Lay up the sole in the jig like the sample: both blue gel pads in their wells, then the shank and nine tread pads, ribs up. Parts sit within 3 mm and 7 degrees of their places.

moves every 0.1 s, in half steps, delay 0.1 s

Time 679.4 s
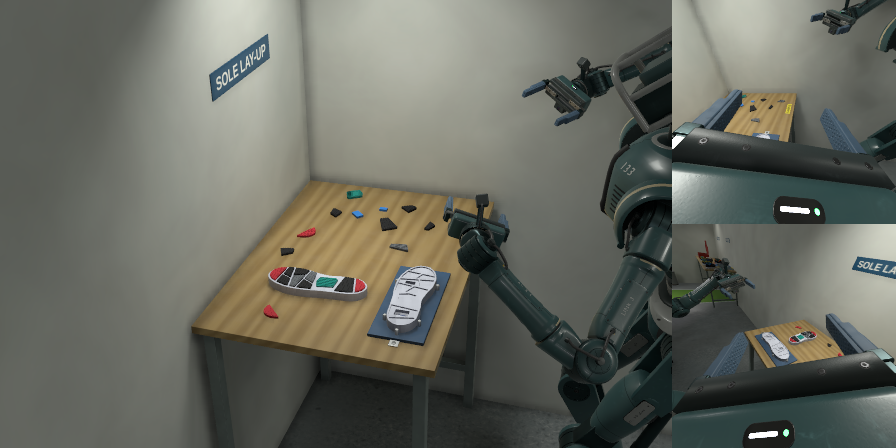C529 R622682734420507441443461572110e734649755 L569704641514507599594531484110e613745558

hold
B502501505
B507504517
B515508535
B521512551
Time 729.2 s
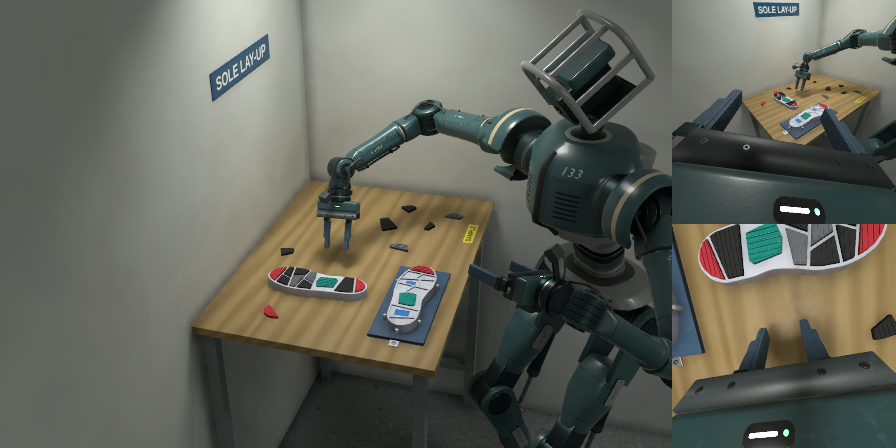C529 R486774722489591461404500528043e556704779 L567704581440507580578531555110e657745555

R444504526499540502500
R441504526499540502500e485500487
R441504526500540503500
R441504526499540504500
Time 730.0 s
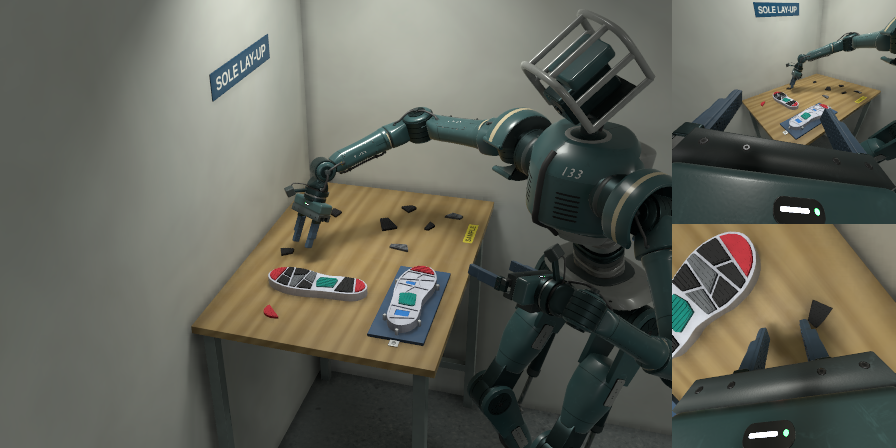C529 R461776732467590471435501576043e549706772 L567704581440507580578531555110e657745555

R447508526499538504500
R452508523500532503500
R458508519500528503500
R466510516500524503500
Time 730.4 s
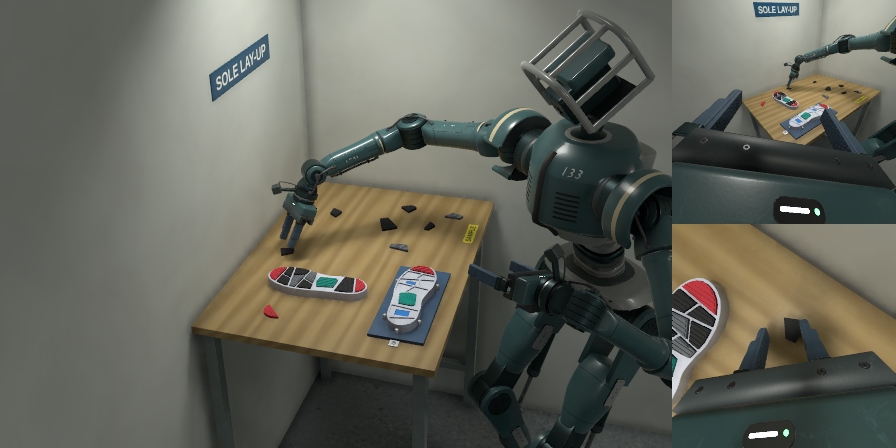C529 R451778737459589480456500590043e544709767 L567704581440507580578531555110e657745555

R477512512502518501500
R488508508
R496502502500502500500
hold
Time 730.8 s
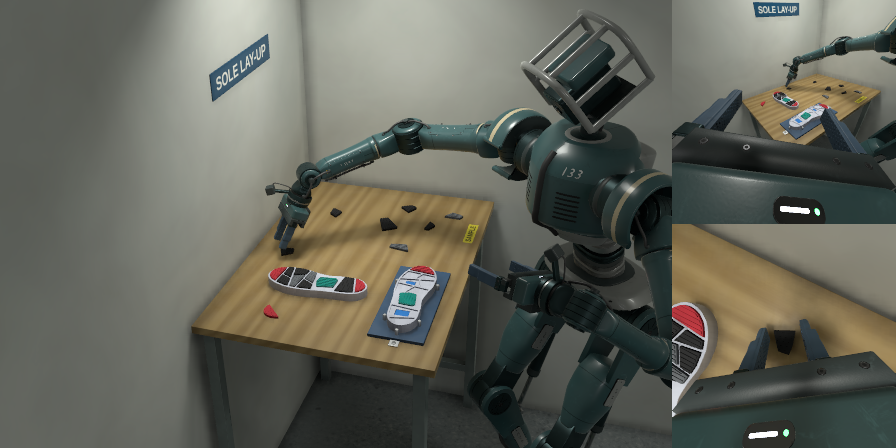C529 R446780739457589485466500594043e541710762 L567704581440507580578531555110e657745555

hold
R498512499499500502500
R497522497497500503500
R498528496
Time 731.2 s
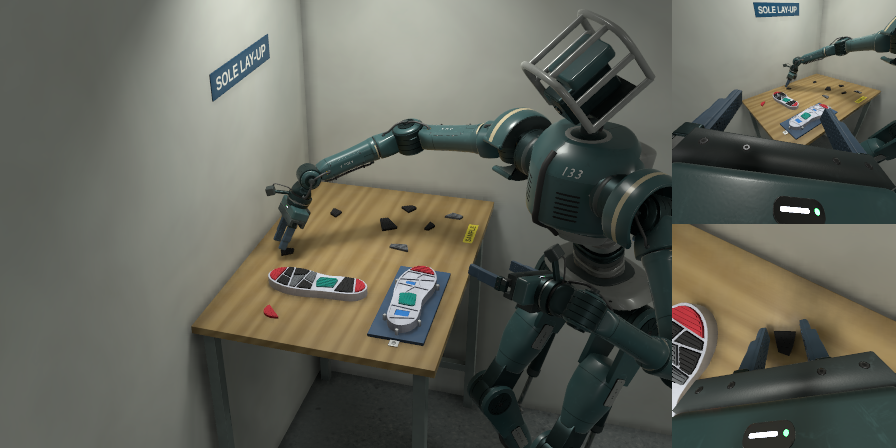C529 R446781739456588484466501594043e541711762 L567704581440507580578531555110e657745555

R500524497499500502500
hold
hold
R500500500
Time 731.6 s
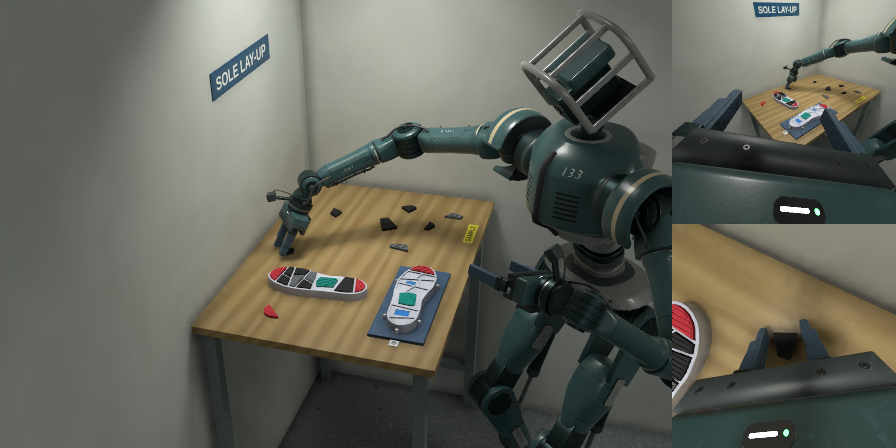C529 R446785739456588483466501594043e541713761 L567704581440507580578531555110e657745555

R500500500500500500485
hold
hold
hold
hold
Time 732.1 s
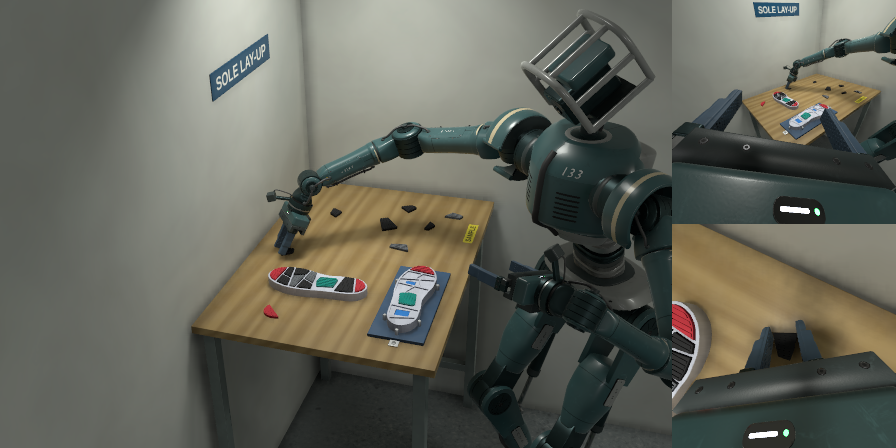C529 R446785739456588483466501594032e541713761 L567704581440507580578531555110e657745555

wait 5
R500494500
R500484500
R500476500
R500474500
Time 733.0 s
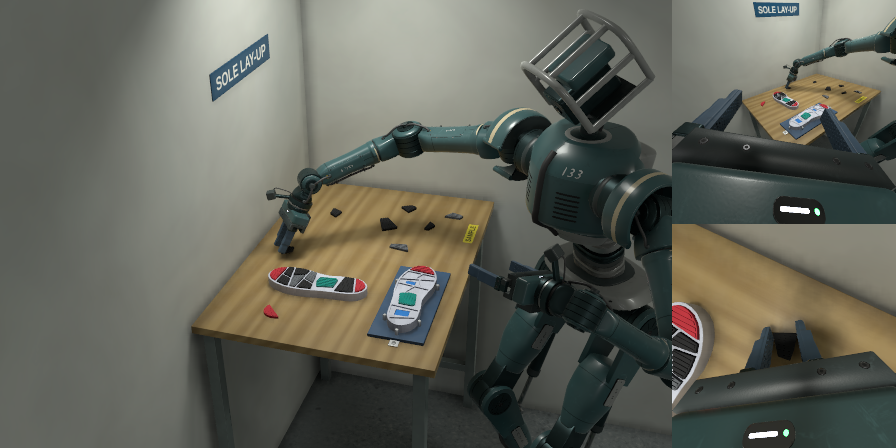C529 R446783738455588483466501594032e541712762 L567704581440507580578531555110e657745555

R500478500
hold
hold
hold
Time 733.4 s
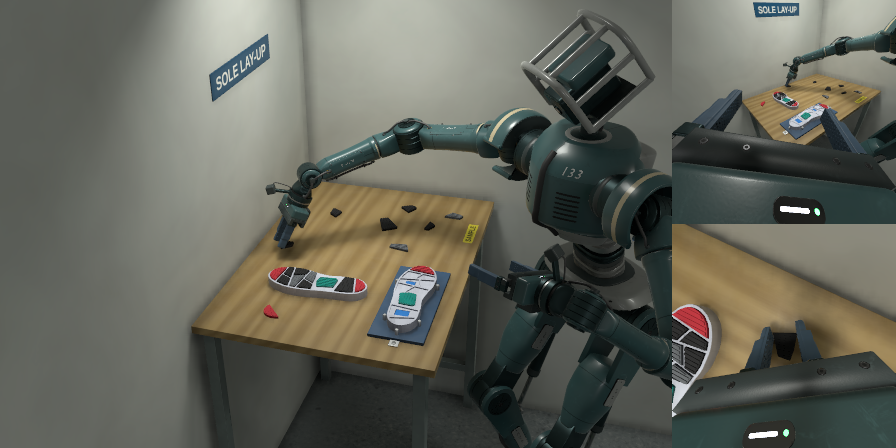C529 R446779738455588483466501594032e541710763 L567704581440507580578531555110e657745555

R520492488500494500500
R542484475500486500500
R564482465500476500500
R572486458498468499500
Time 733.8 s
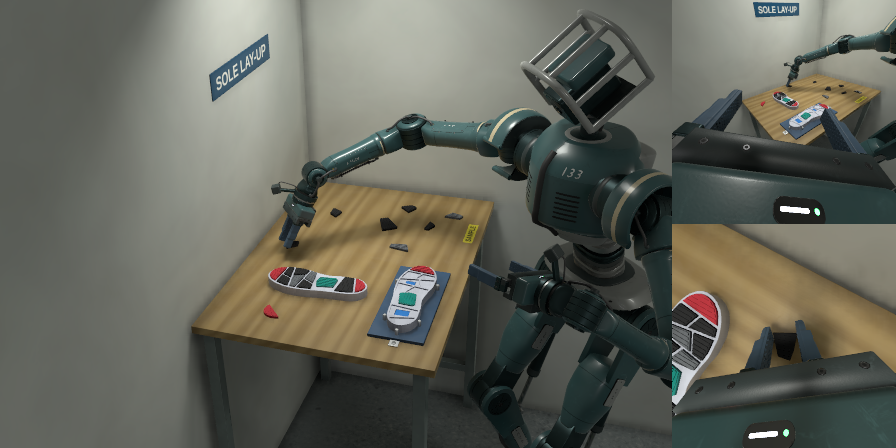C529 R452777735456588480460501592032e544709767 L567704581440507580578531555110e657745555

R573490457498462499500
R569492458498460499500
R563494462498460499500
R558494465498460499500
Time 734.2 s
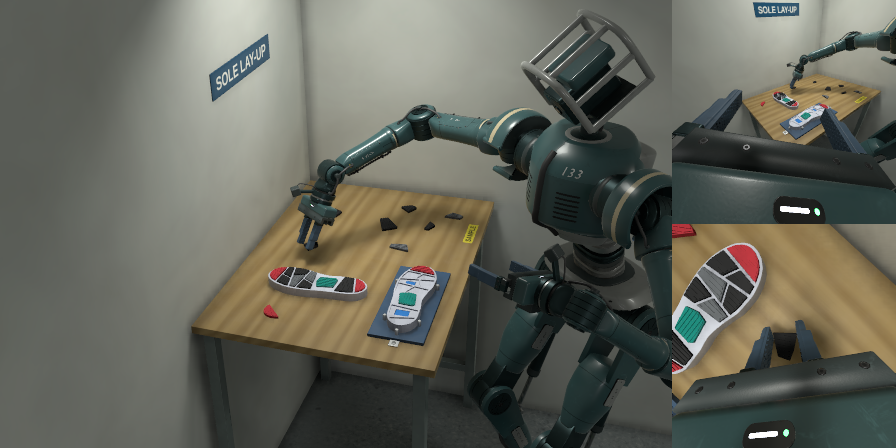C529 R467775727463588469437501577032e551706775 L567704581440507580578531555110e657745555

R553494468498460499500
R550494471500460497500
R546496473501460498500
R543496476500460500500
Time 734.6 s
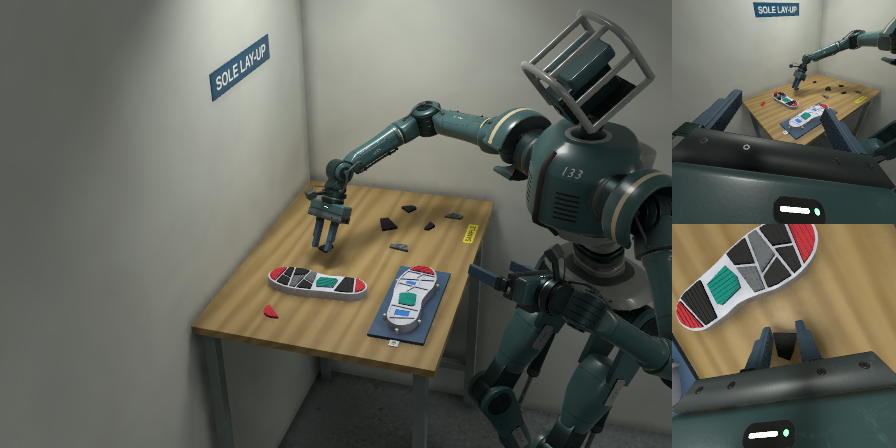C529 R478774720474588460417501556032e555704778 L567704581440507580578531555110e657745555

R542496475498460499500
R541496477498460499500
R539498478500460500500
R538498480500460500500
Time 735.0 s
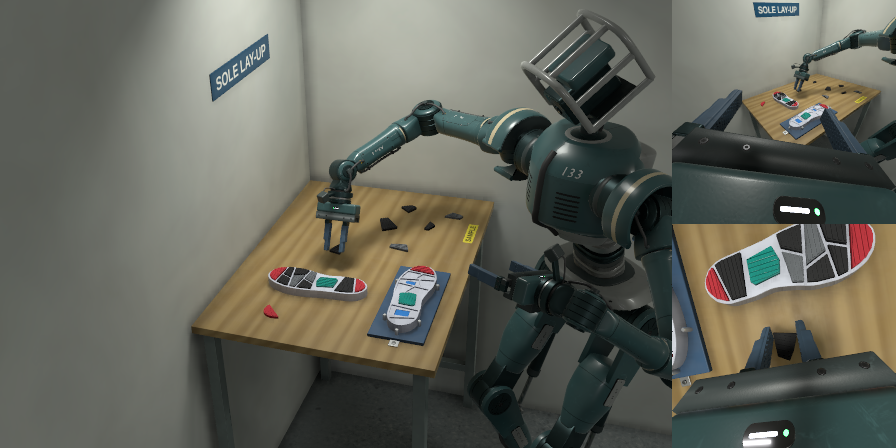C529 R487773715487588454405501530032e556704779 L567704581440507580578531555110e657745555

R538498480498460499500
R536498478498460499500
R535498480500460500500
R534496481500460500500e492498494
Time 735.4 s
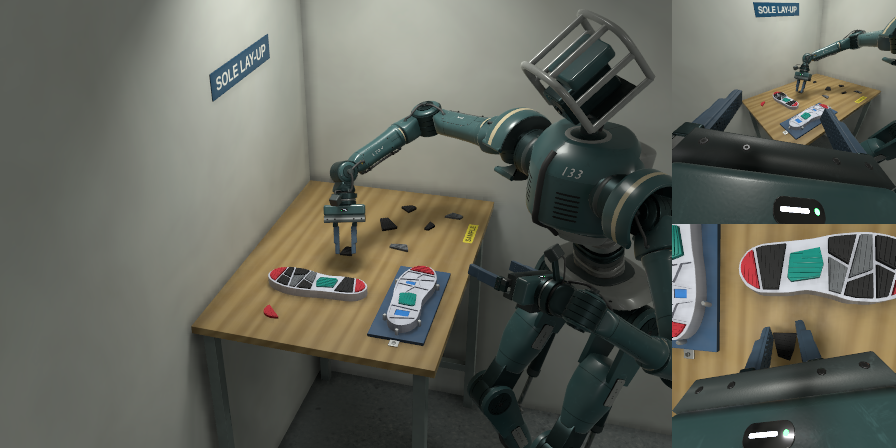C529 R495773711500588452400501501032e555704778 L567704581440507580578531555110e657745555

R534498484500460500500e491498492
R531498484500462500500e489502491
R531500484498462499500e488504490
R528496485498460499500
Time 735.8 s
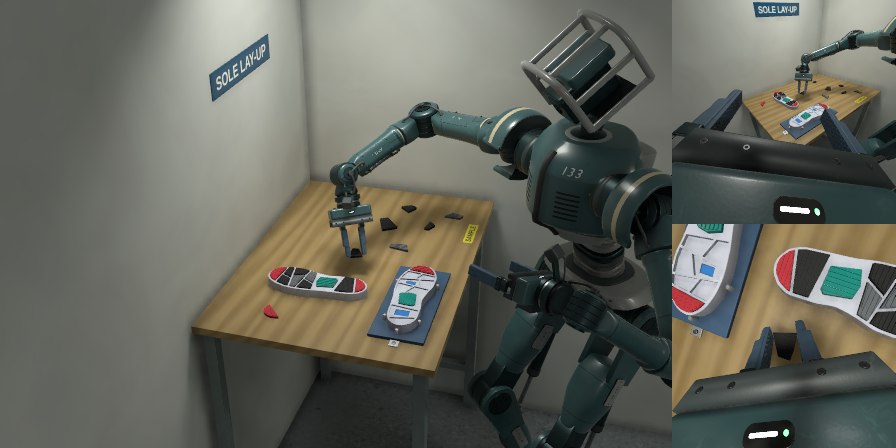C529 R502772708513588455404500472032e553704777 L567704581440507580578531555110e657745555

R530498486501460498500
R530498486500460500500
R530498486500460500500
R529498488500462500500
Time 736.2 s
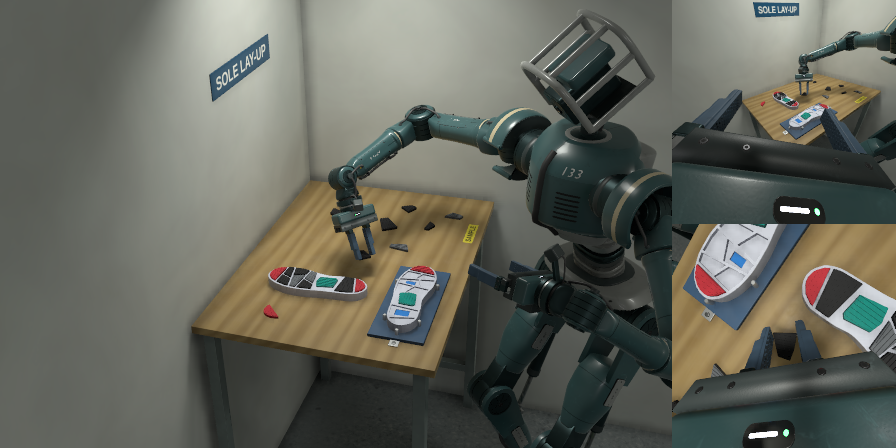C529 R508772705526588460416500446032e550705774 L567704581440507580578531555110e657745555

R529498488500460500500
R527500489500460500500
R526500488498460499500
R526498488498462499500
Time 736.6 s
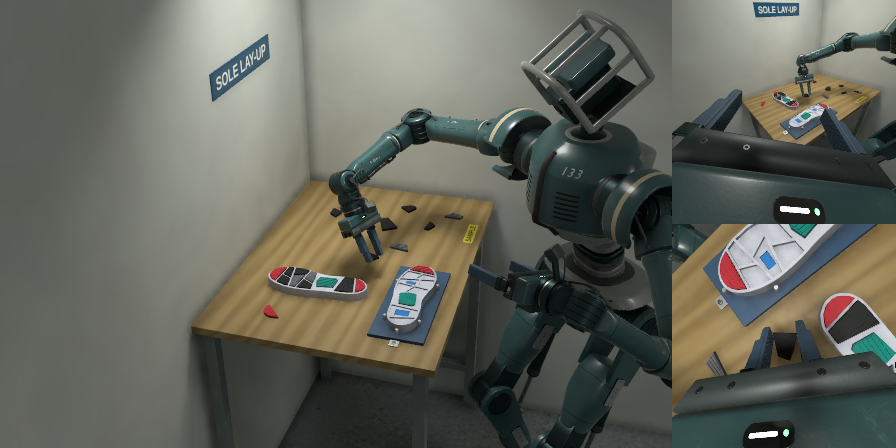C529 R514772703536588470435500424032e548707771 L567704581440507580578531555110e657745555

R525498489500462500500
R525498489500460500500
R525500489500460500500
R525500489500460500500
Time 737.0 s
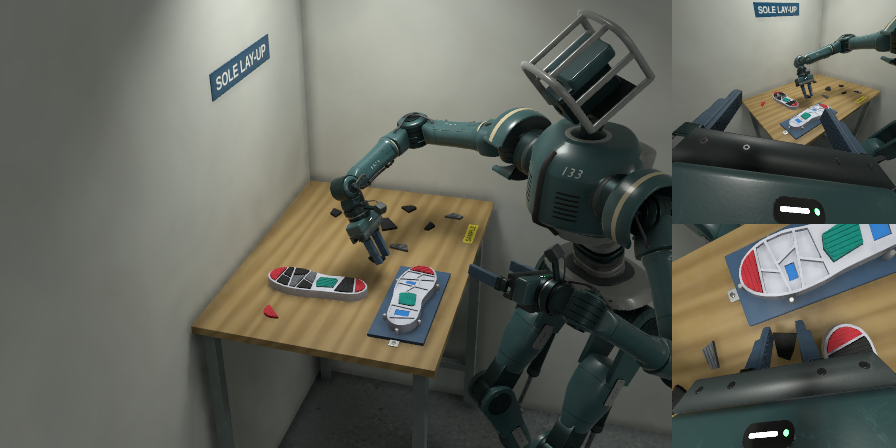C529 R520771700543588481460500408032e544708767 L567704581440507580578531555110e657745555

R523498491500462500500
R523498491500462500500e482498477
R522500490500460500500
R521500491500460500500
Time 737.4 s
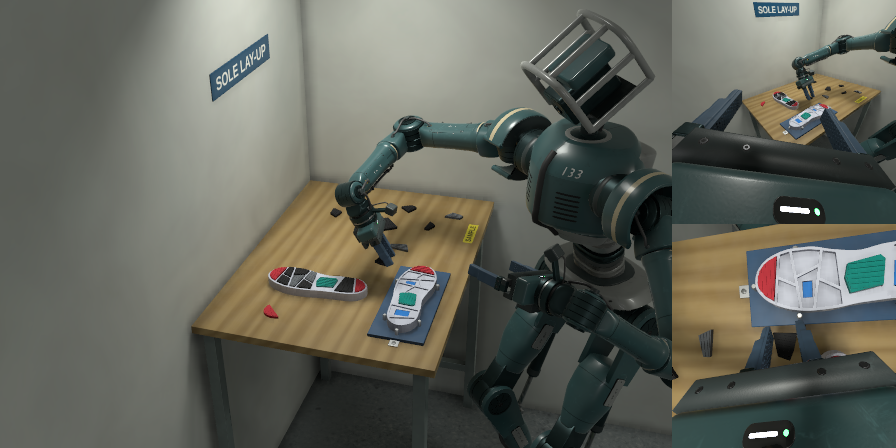C529 R525771698546588494487500401032e541709763 L567704581440507580578531555110e657745555

R521500491501460498500
R522498492501460498500
R521498491498462499500
R519500493498462499500
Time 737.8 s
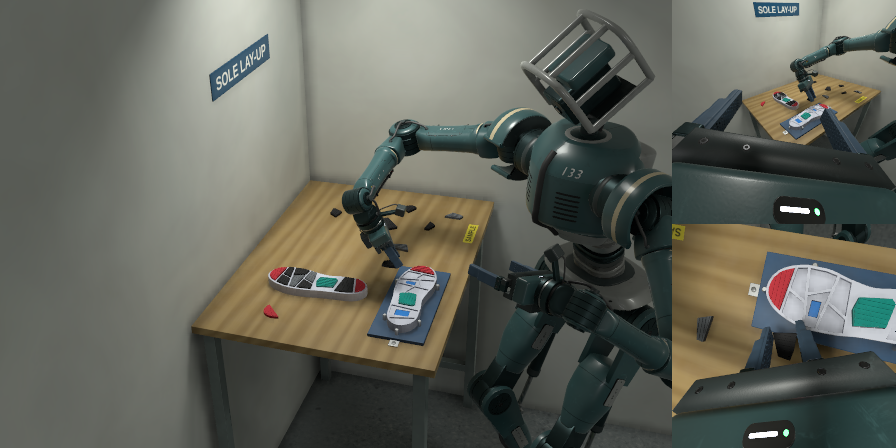C529 R529771697546588508517501401032e538710758 L567704581440507580578531555110e657745555

R519500493500460500500
R519500490500460500500
R519500490500460500500
R518500491500460500500
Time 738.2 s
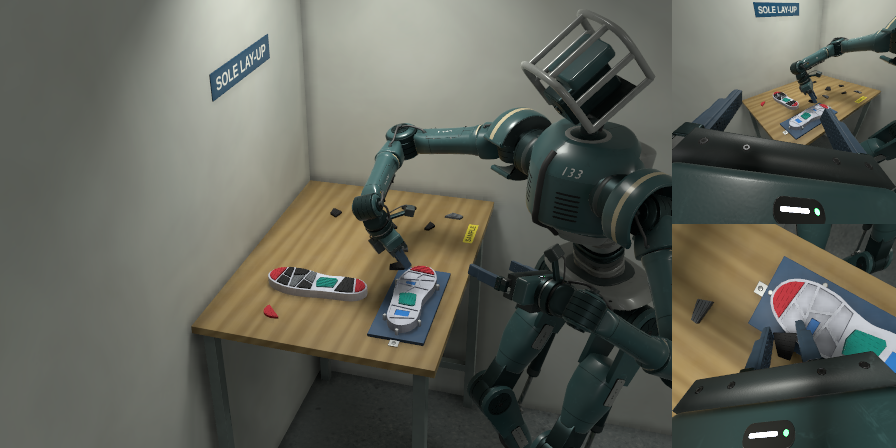C529 R533771695542588521544500410032e536711754 L567704581440507580578531555110e657745555

R516500493498460499500
R516500493498462499500
R518500491500462500500
R518500491500460500500e488494474
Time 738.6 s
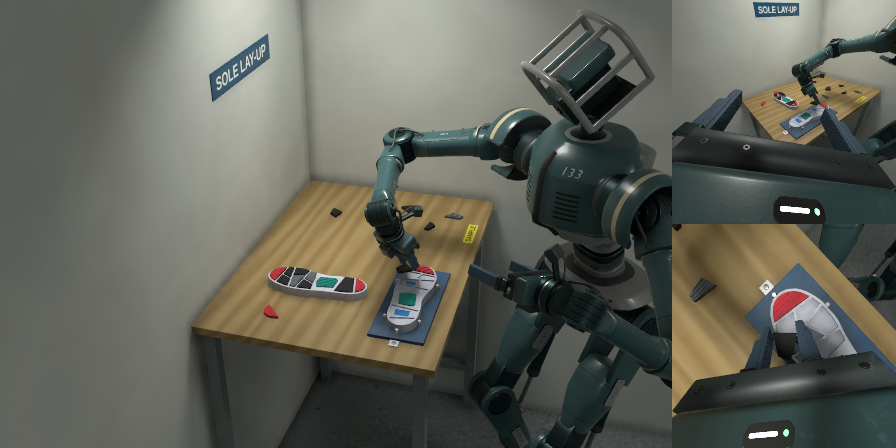C529 R537771693534588532568500427032e534712749 L567704581440507580578531555110e657745555

R515500492500460500500e488490477
R515500492498460499500e486480473
R515502492498462499500e488480474
R516500490500462500500e486474470
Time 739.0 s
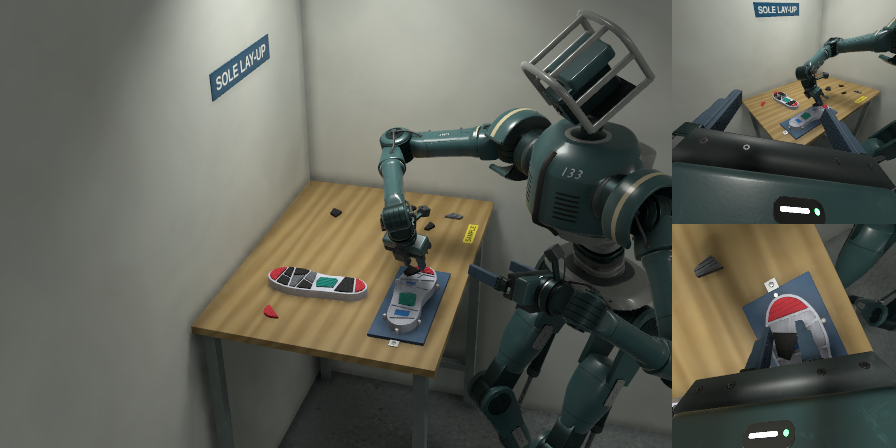C529 R540771692524588540586500450032e531710744 L567704581440507580578531555110e657745555

R516500490500460500500e488480474
R513502490500460500500e489482473
R513502490498462499500e491480474
R513502490498464499500e492484475
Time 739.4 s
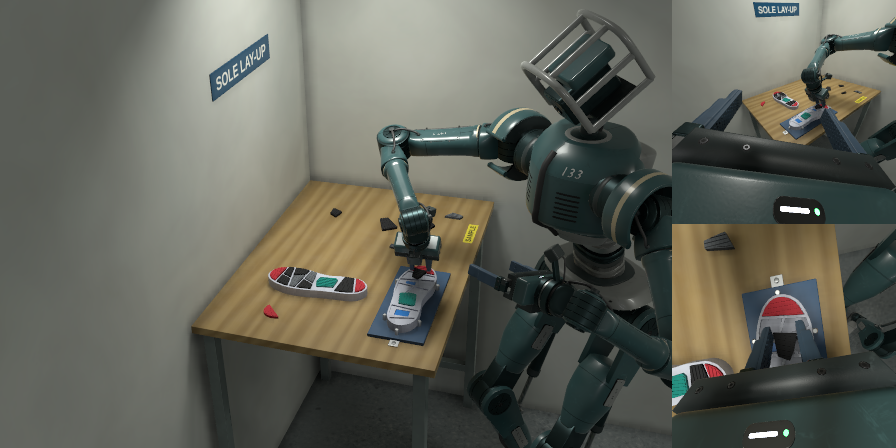C529 R544772690511589545597500477032e529705738 L567704581440507580578531555110e657745555

R512504492500466500500e494494476
R511504493500470500500e494490479
R507504495500478500500e495488481
R505504497500484500500e497488482
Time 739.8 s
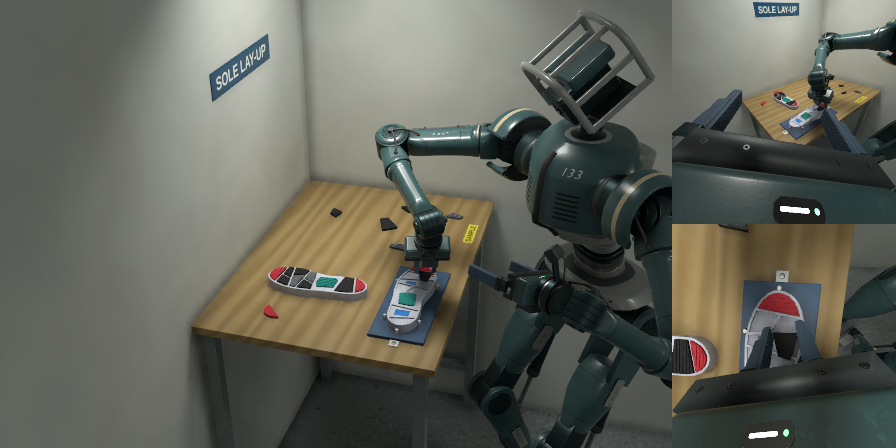C529 R546773688500589546600500500032e527703733 L567704581440507580578531555110e657745555

hold
hold
hold
R500500500500500500500
R501502498
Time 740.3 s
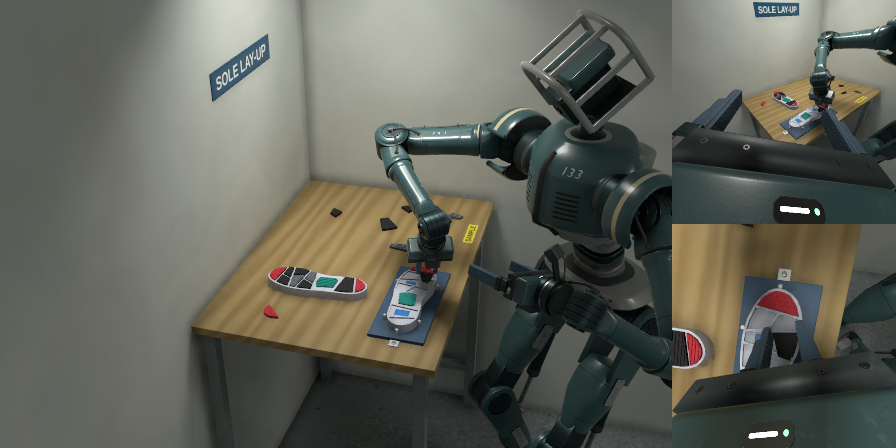C529 R547773688498589546600500505032e527701731 L567704581440507580578531555110e657745555

R503508497497498500500
R503516497494498500500
R503518500
R500518500
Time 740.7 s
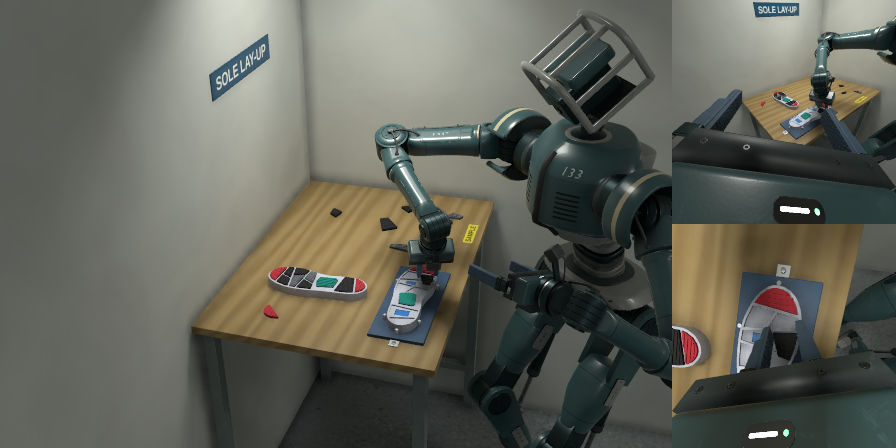C529 R547775687497590544600500506032e527702731 L567704581440507580578531555110e657745555

R500514500
R500510500
hold
hold
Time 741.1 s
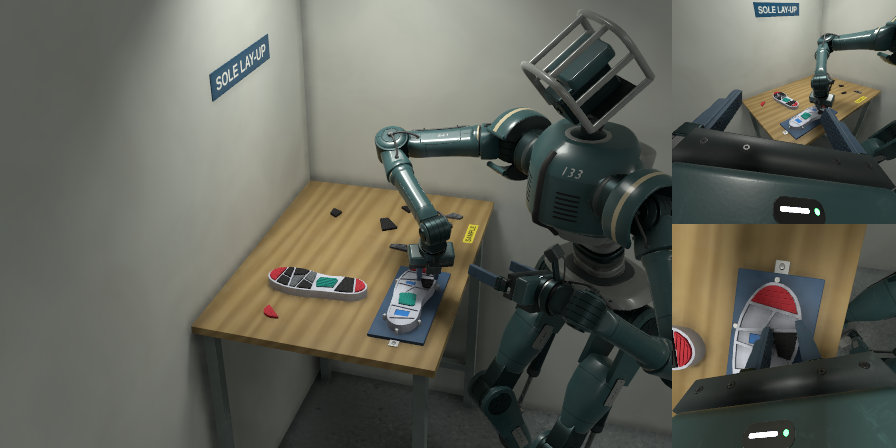C529 R547778687497590544600500506032e527703731 L567704581440507580578531555110e657745555

R500500500
hold
R500500500500500500510
R500500500500500500505
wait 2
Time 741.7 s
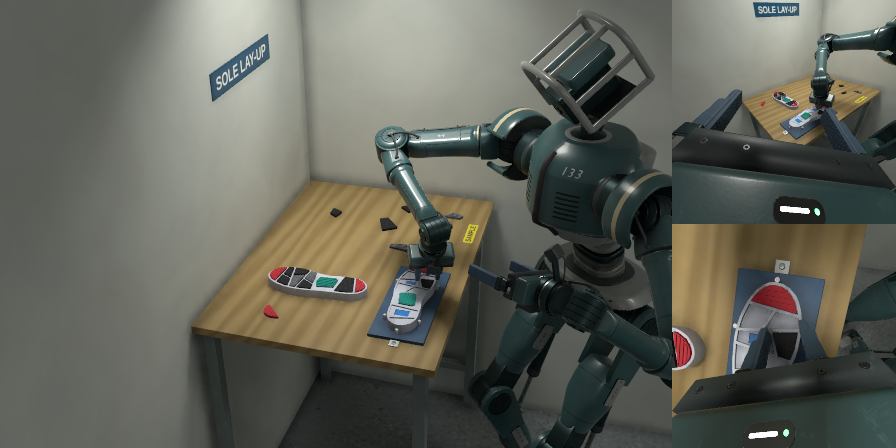C529 R547778687497590544600500506037e527704731 L567704581440507580578531555110e657745555

R500498500
R499486502500504500500
R497474503500510500496
R494476508500522500500
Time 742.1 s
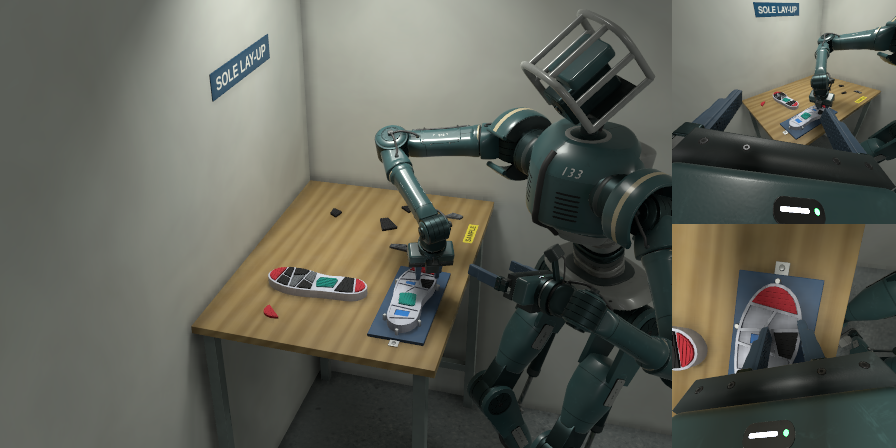C529 R547776688498590544600500504034e527703731 L567704581440507580578531555110e657745555

R493488512500532500500
R491496514500538500500
R491498514497538500500
R491498514497538500500
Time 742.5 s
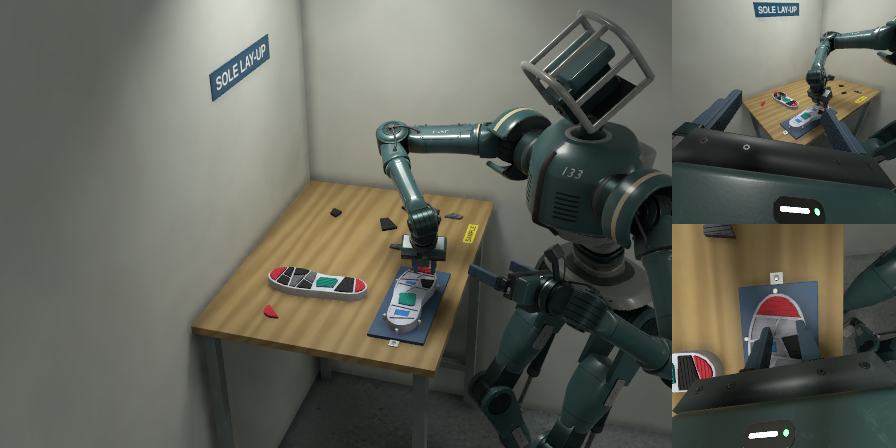C529 R545773690508590543598500481033e528702736 L567704581440507580578531555110e657745555

R491498514500540500500
R491498514500540500500
R491498514499540502500e511496530
R491500514499540502500e511492533
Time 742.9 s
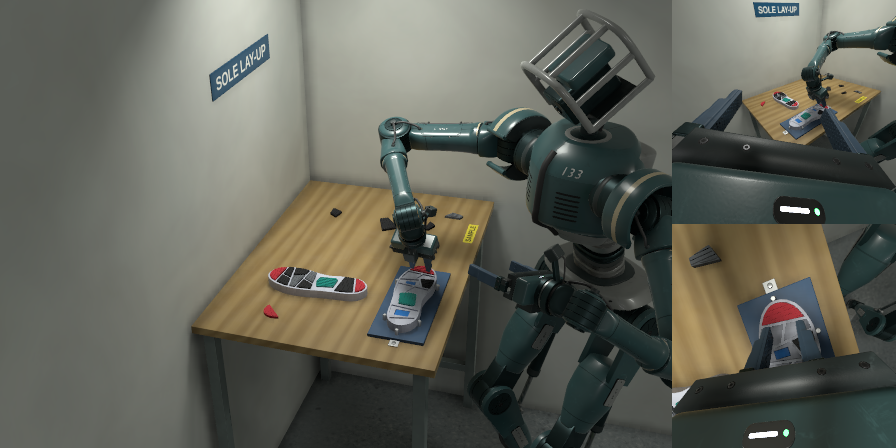C529 R544773693520590538589500454033e530702743 L567704581440507580578531555110e657745555

R493500515500540500500
R493500512500538500500
R493498512500538503500
R493500512500540503500
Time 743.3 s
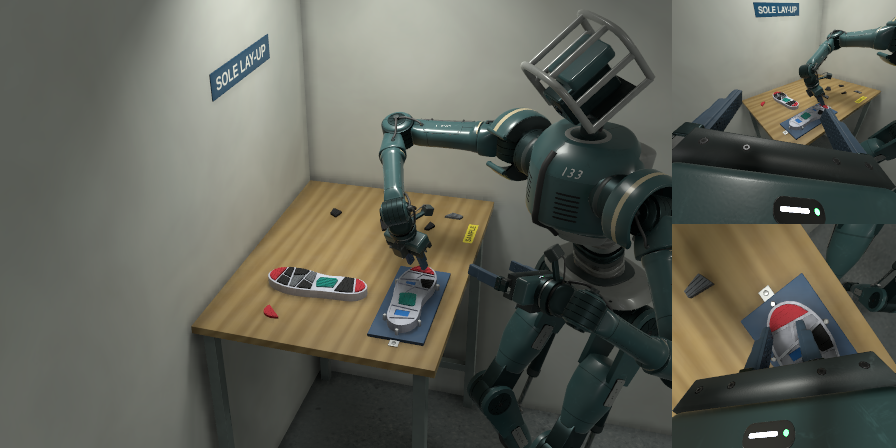C529 R542773695530591530572500431033e533701750 L567704581440507580578531555110e657745555

R493500512500540500500
R493500512500538500500
R494500513499538502500
R493502512499540502500
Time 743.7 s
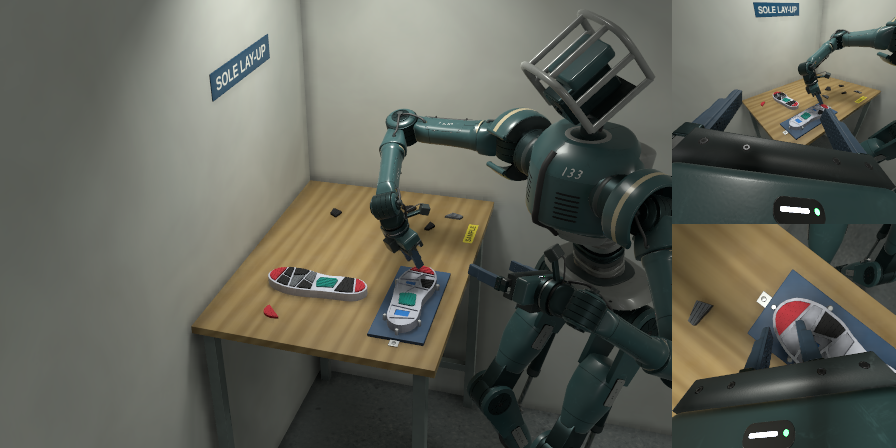C529 R540773698537591521549500413033e536701756 L567704581440507580578531555110e657745555

R493500512500540500500
R493500512502538501500
R493500512500538503500
R493502512499538502500
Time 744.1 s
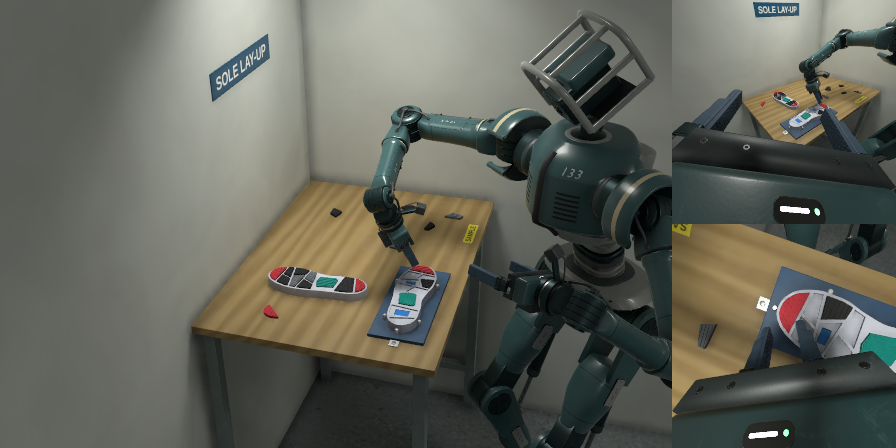C529 R538773701540591509522500402033e540701763 L567704581440507580578531555110e657745555

R493502512500540500500
R493502512502540501500
R494500513502540501500
R494500513500540503500
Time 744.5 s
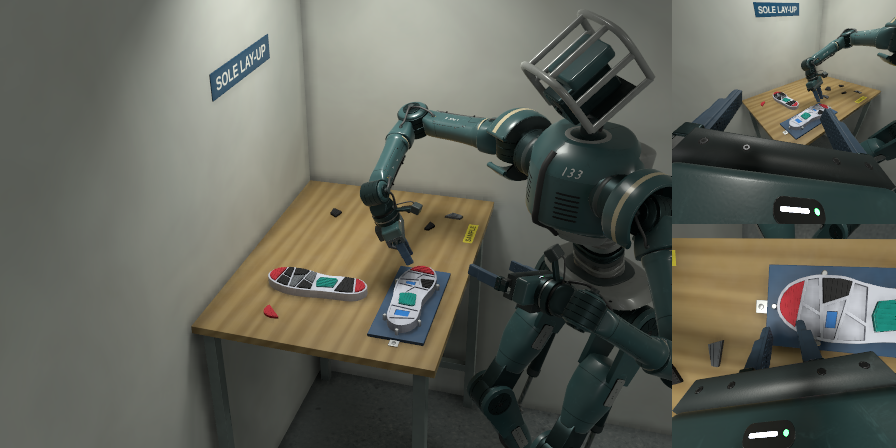C529 R537773703540591497493500400033e545701769 L567704581440507580578531555110e657745555

R493500512499538502500
R494502510500538500500
R493502512502540501500
R494502513502540501500
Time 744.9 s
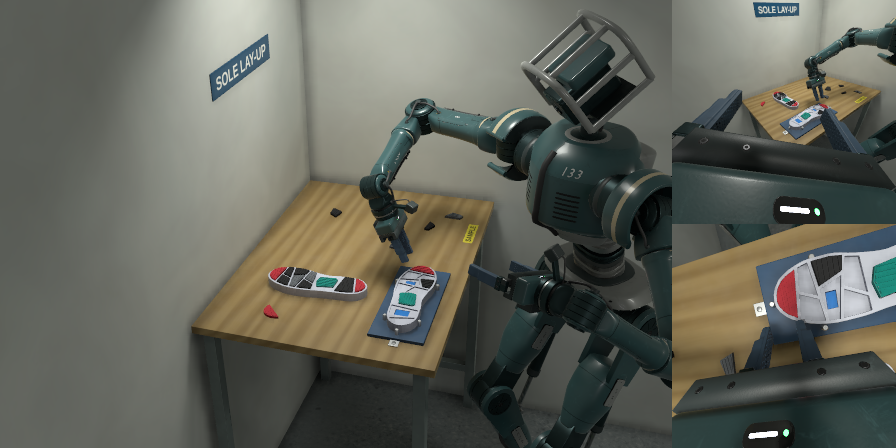C529 R535773706538592486465500406033e550701775 L567704581440507580578531555110e657745555

R494500513502540501500
R493502512502538501500
R493502512500538503500
R494502513500538503500
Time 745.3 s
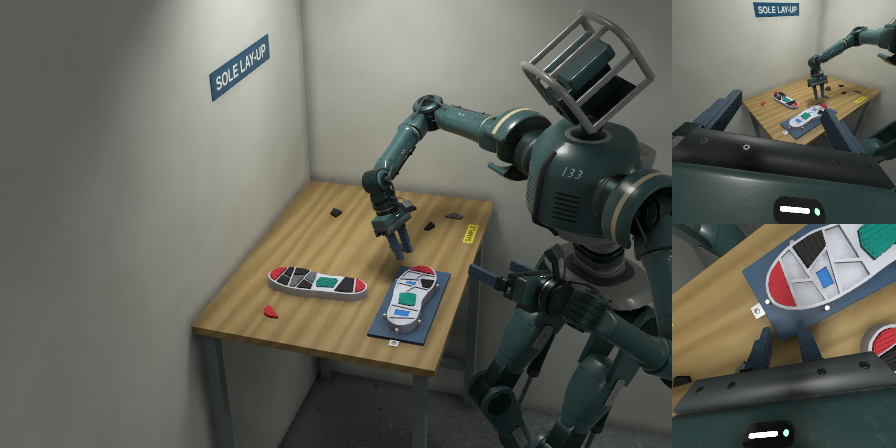C529 R534774708531592477440500420033e556700780 L567704581440507580578531555110e657745555

R494500513502538501500
R494500513500540500500
R493502512500540500500
R494502513502540501500
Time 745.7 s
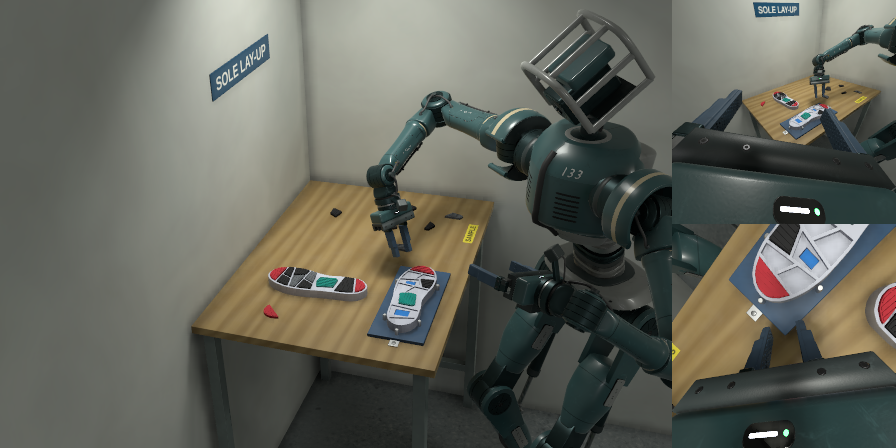C529 R532774711523592469419500441033e563699784 L567704581440507580578531555110e657745555

R494502513502540501500
R494502516502540501500
R494502516502538501500
R496502515503538500500
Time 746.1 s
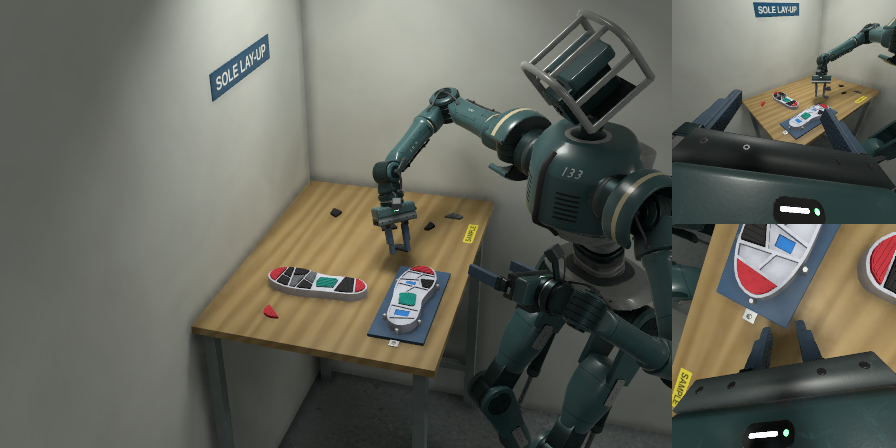C529 R531774714512593464406500467033e569698788 L567704581440507580578531555110e657745555

R494502513501540498500e528502513 Le500498500
R494502513500540500500
R494502516502538501500
R496502517503538500500
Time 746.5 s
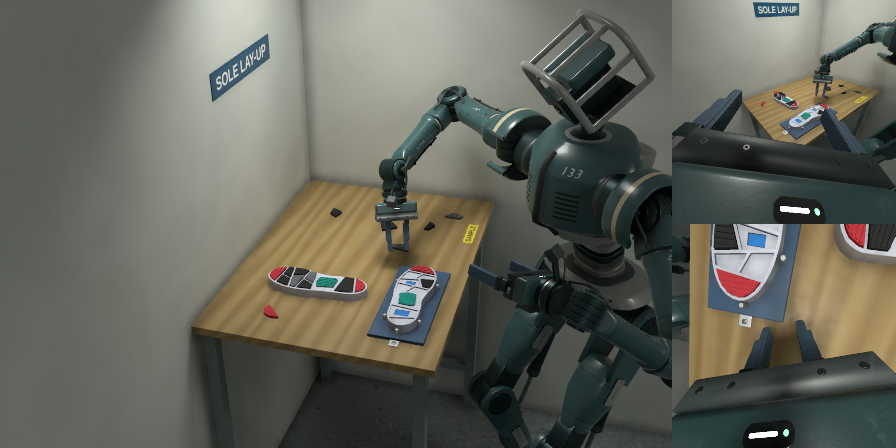C529 R530774717502593463400500495033e575698790 L567704581440507580578531555110e657745555

R496502515502538501500
R497502516502540501500
R497502516502540501500
R496502517503540500500
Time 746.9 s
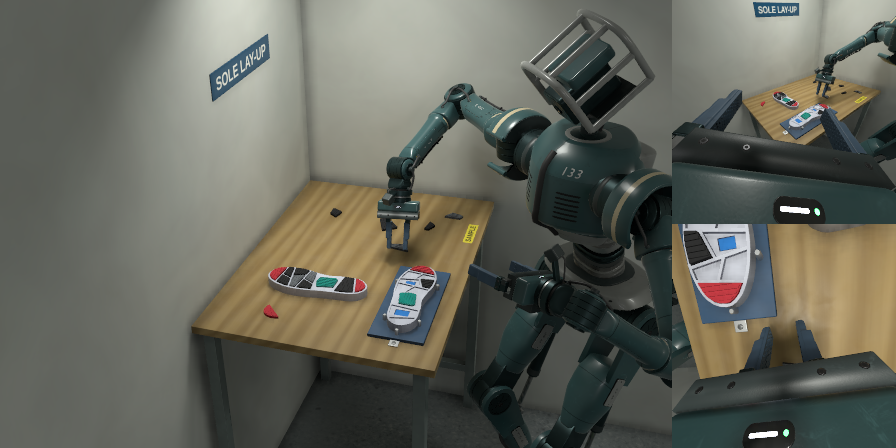C529 R529775720491593465403500524033e580697792 L567704581440507580578531555110e657745555

R496502517501540498500
R497502519500540500500
R499502517500538500500
R499502517503538500500e515504504
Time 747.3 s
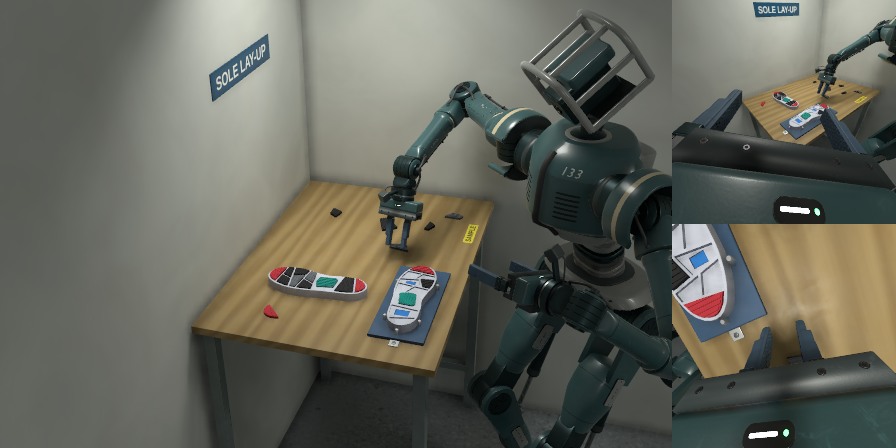C529 R528775724482593469414500550033e584696793 L567704581440507580578531555110e657745555

R497504519503540500500
R497504519501540498500
R500502518500540500500
R500502518502540501500
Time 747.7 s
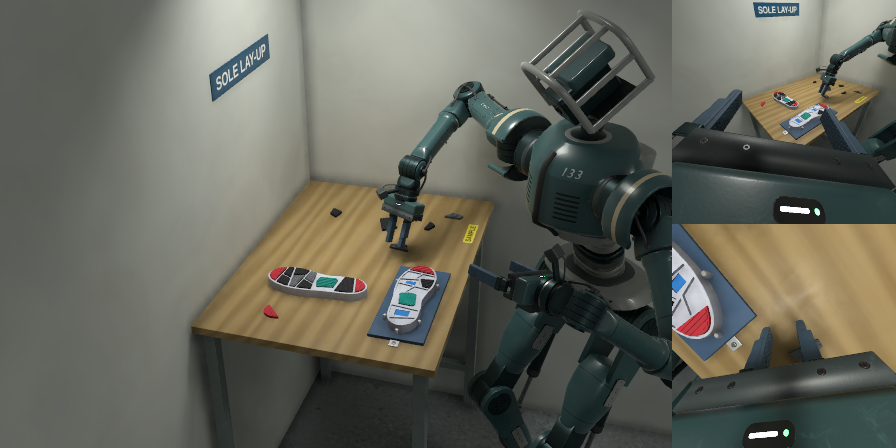C529 R528776728475594476431500573033e587697794 L567704581440507580578531555110e657745555

R500502518503540500500
R500504518501540498500
R501504517500540500500
R502504520501540498500e507508501 Le502500501
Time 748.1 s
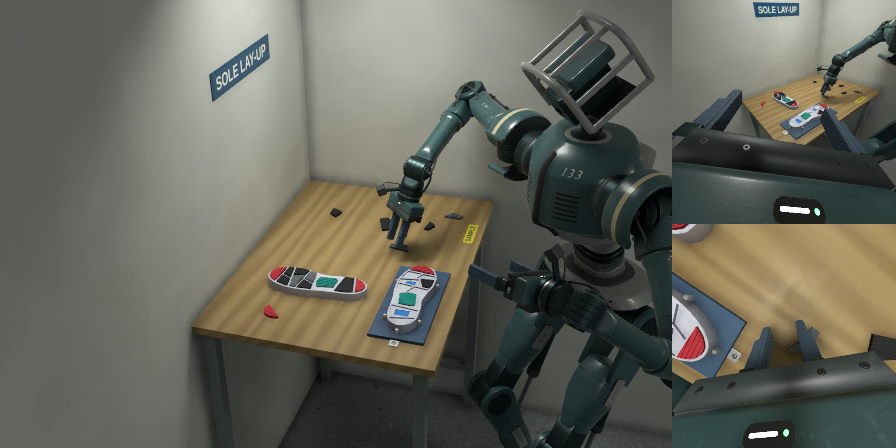C529 R528776732469594484455500589033e588696794 L567704581440507580578531555110e657745555

R502502520501540498500
R502502520501540498500
R505504519500540500500
R506504518500538500500
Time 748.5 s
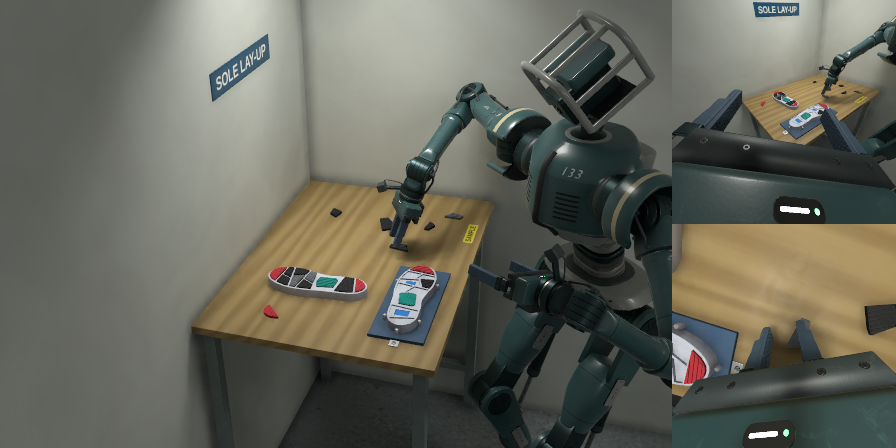C529 R528777736467594494483500599033e589698795 L567704581440507580578531555110e657745555

R505504519501538498500
R503506518501538498500
R503506518500538500500
R507506516500534500500
